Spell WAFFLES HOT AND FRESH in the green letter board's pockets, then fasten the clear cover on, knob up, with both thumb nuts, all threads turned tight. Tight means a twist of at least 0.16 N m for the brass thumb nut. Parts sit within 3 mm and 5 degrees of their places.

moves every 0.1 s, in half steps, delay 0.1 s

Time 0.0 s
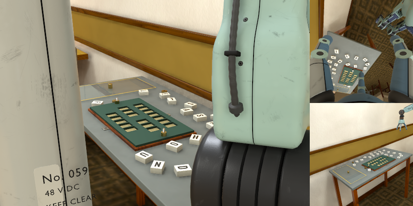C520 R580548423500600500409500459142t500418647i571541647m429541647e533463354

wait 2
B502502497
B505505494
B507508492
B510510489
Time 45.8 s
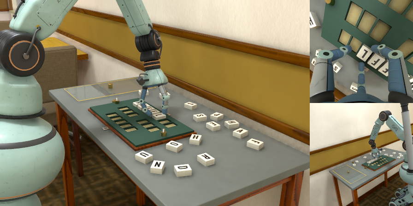C520 R507614544516595472456532584058t500463647i532518647m468518647e457485531

R535482486500538500500
R550486480500554500500
R564490474500564500500
R572492472500568500500
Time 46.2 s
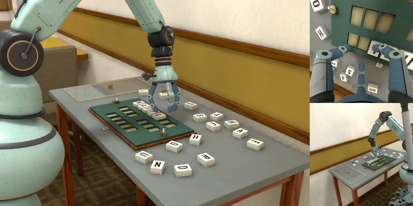C520 R517611540505595469489532594060t500462647i533519647m467519647e463489529

R575498471500570500500m499500500
R573500473500570500500
R573502473501570498500
R573504473501570498500
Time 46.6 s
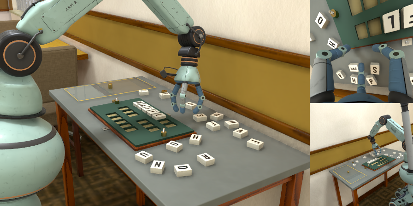C520 R532610534488595471538531587061t500462647i533519647m467519647e476500525

R575506474501572498500
R571510476501568498500
R560514479501560498500
R544516485500546500500
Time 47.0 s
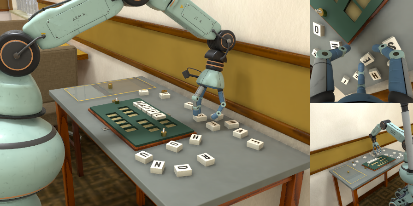C520 R547612530476595481576531558061t500462647i533519647m467519647e487515519

R527516491500530500500
R514516497501516498500
R504510500
hold
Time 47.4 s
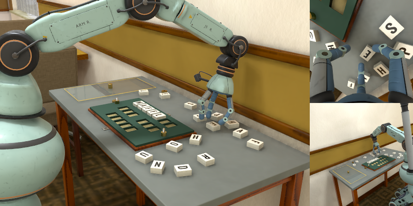C520 R550615529474595485584530546061t500462647i533519647m467519647e491521517

R498502499500500500500
hold
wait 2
R501510498
R501522498
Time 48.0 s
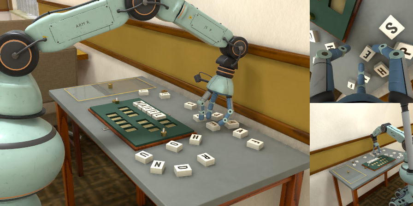C520 R550615528474595485584530546061t500462647i533519647m467519647e491521517

R500524500
R500518500t500506500i495497500m506497500
R500510500t500512500i489494500m511494500
Rt500512500i489494500m511494500
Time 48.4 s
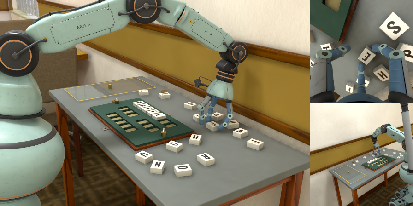C520 R550620528473595485584530546058t500463647i532519647m468518647e492523517

Rt500512500i489494500m511494500
Rt500502499i494497498m506498498
Rt500510495i481491491m519491491
Rt500520488i467483479m533484479
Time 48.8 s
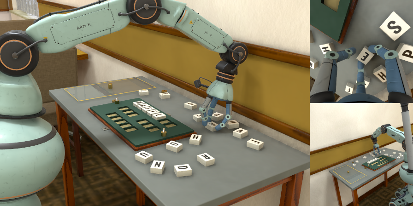C520 R550620528474595485584530546039t500477647i527513648m474513648e492524517

Rt500527483i459480469m541480469
Rt500518488i459484471m540484471
Rt500513492i460486473m540485473
R500498500m540486473
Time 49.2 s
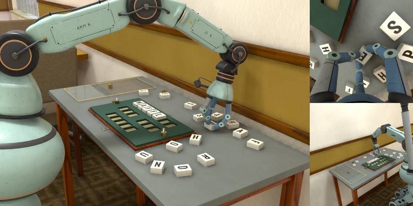C520 R550620528473595485584530546026t500489639i525506645m475505645e492524517

R494488501502490501500
R483476504503478499500
R470474507504462498500
R456480510506448499500
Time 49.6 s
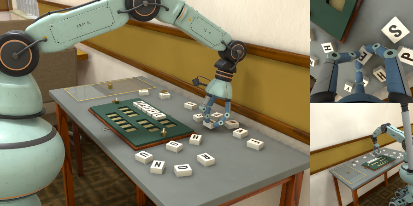C520 R548617529476596484578529555026t500489639i525506645m475505645e488516518

R443484512504436500500
R438488513504430500500
R436492512506430501500
R435494514506430501500
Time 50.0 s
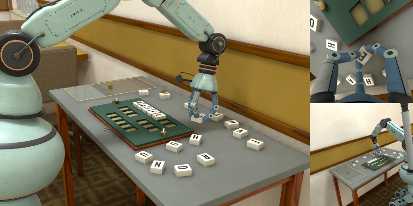C520 R536614531486596478543526586026t500489639i525506645m475505645e478501522

R435496514505428503500
R435498514505428503500
R435500514504428505500
R440500512504430505500
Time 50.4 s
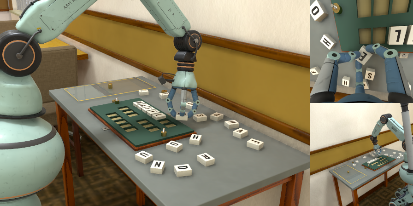C520 R522614534497597477492523597026t500489639i525506645m475505645e468491524

R450502512503440507500
R461504509501454506500
R475506506501470503500
R486506503501482503500
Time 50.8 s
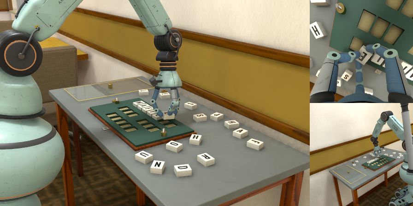C520 R512615536503598478453521586026t500489639i525506645m475505645e463486525

hold
R500502500
R503500499500500500500
hold
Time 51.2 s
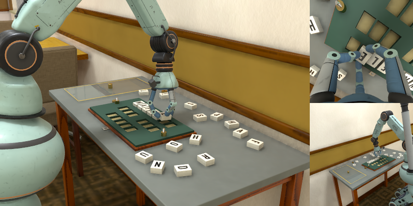C520 R512615536503598478448520583026t500489639i525506645m475505645e463486525

R500500500m540488473
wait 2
R500504500501500498500
R498508499
R498508499501502498500
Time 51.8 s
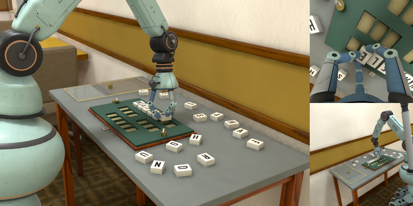C520 R511616536504598479448520583026t500489639i525506645m475505645e463486525

R501508498
R504506498
R506504499498500499500t500510494i469487482m531487482
R502506501495500492500t500503498i488496496m512496496
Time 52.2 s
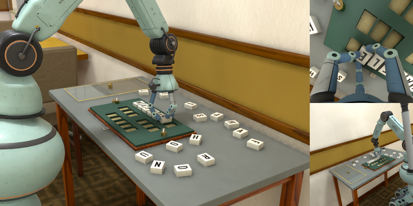C520 R512617536504598479449520583026t500489639i525505645m475505645e464487525

R497508501494500487500t500499500i501501500m499501500
R494508501493500484500t500497500i502502500m498502500
R493506503493500484500t500495501i503503500m496502500
R494500501496500488500t500486504i504507500m494508501
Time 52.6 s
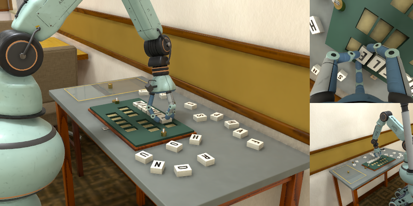C520 R511619536515595474452530582031t500486640i528506645m473506644e462487528

R497494501t500484506i506509502m493509502
R500486500t500486505i506510502m494510502
R502480501t500491503i504510502m498510501
R500486500i498505500m503504500
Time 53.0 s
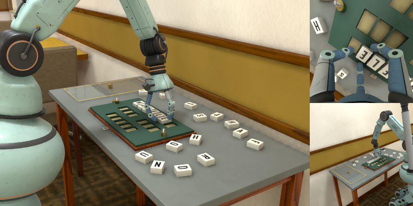C520 R511616536517595474452531582055t500469646i534517647m466517647e460485527

R500494500i496500500m504500500
hold
R500500500t500499500
R502498501t500495500i503501500m497501500
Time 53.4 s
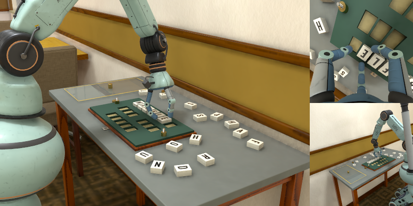C520 R511615536517595474452531582053t500467646i530518647m470518647e459485527

R511484505
R526472507500504500500
R556474516500508500500
R585482527499510502500
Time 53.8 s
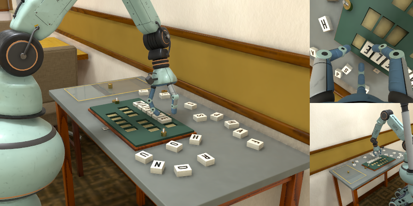C520 R517611538516595473455531584060t500462646i533519647m467519647e460485527

R605494532501512503500
R611504534502514501500
R597516530500512500500
R573526522500510500500
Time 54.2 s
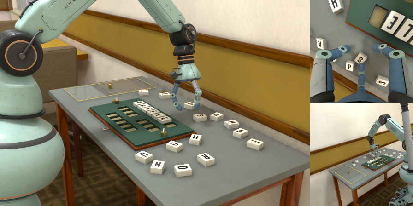C520 R539611545511595472462530587060t500462646i533519647m467519647e472499530

R541528514501506498500
R516522505
R504512500
hold
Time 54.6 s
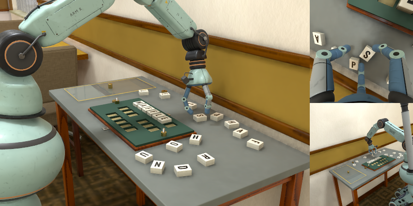C520 R545615547511595472465530589060t500462646i533519647m467519647e476505531

hold
hold
hold
R499510502
R502520501498502499500
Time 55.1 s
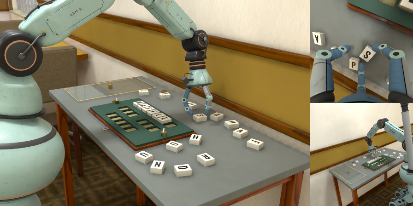C520 R545616547511595472465530589060t500462646i533519647m467519647e477506531

R502524501
R500520500t500505500i495497500m505497500
R500510500t500511500i489494500m510494500
Rt500511500m510494500
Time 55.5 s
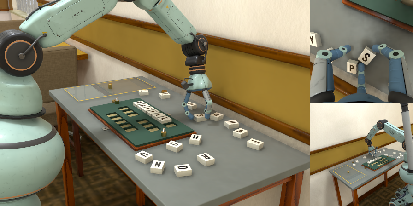C520 R545620547511595471466531589050t500467646i529517647m471516647e478509532

Rt500511500i489494500m511494500
Rt500506500i498499499m502500499
Rt500505497i487494494m513495494
Rt500514492i473486485m527487485
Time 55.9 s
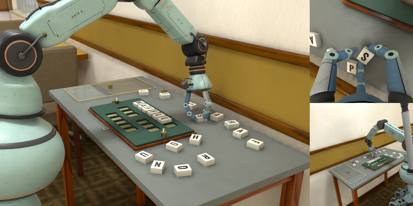C520 R545620547512595471466531589038t500478645i526513647m474513647e478509532

Rt500524485i461480473m539480473
Rt500522487i459482471m541482471
Rt500515491
R498498499t500513492m540486473
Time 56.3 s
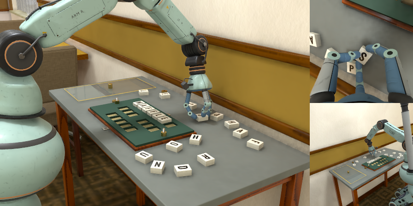C520 R545620547512595471466531589026t500489639i525505645m475506645e478509532

R492484495502498501500
R481470488502496504500
R458466474503494507500
R435472457505490508500
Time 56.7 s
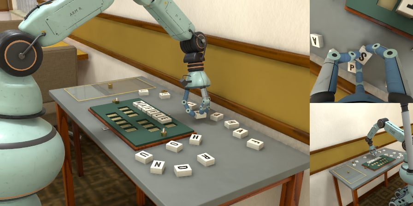C520 R540615544510596473462529588026t500489639i525505645m475506645e475502530

R417480444505486510500
R408490440504486512500
R418500449504488512500
R436506458504490509500
